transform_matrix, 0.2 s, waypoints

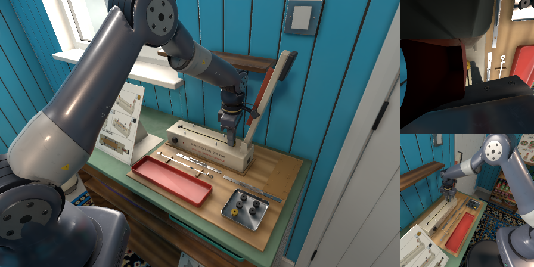R 466 -386 103, 0 0 -100, -93 37 0, 18. Base. Camera -168 -311 600, 81 4 -59, 1 -100 -6
matrix: -0.365 -0.931 0.001 0.466 -0.931 0.365 -0.004 -0.386 0.003 -0.003 -1.000 0.103; gripper: 0.018
base: 0.000 0.000 0.000

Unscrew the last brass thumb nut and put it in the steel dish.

matrix: 0.118 -0.993 0.002 0.464 -0.993 -0.118 -0.002 -0.386 0.002 -0.002 -1.000 0.103; gripper: 0.016
